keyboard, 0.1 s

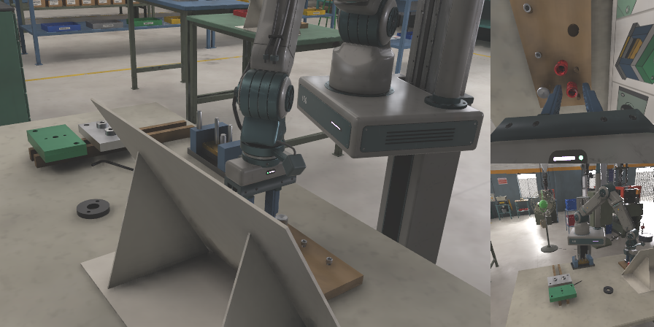R 37 432 732, 0 100 0, -82 0 -57, 36. Base. Camera 1294, 1 40 92, 100 -3 0

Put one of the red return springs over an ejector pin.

> x36
